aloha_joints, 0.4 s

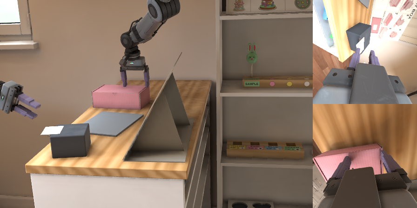R joints 20 8 -46 62 -26 -61 70, 457 -59 88, 17 0 -99, -1 -100 0, 94. L joints -21 51 -81 87 -2 28 73, -112 119 131, -5 -90 -44, -2 -44 90, 30. Torso joints 771. Base. Camera -1338 -641 534, 93 25 -28, 25 -97 -5
[-0.370, 0.887, -1.412, 1.513, -0.034, 0.494, 1.270, 0.32, 0.349, 0.133, -0.810, 1.077, -0.461, -1.059, 1.216, 1.00, 0.771, 0.000, 0.000, 0.000]

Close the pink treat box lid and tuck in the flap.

[-0.372, 0.884, -1.414, 1.506, -0.035, 0.498, 1.267, 0.32, 0.343, 0.135, -0.812, 1.066, -0.453, -1.040, 1.217, 1.00, 0.771, 0.000, 0.000, 0.000]
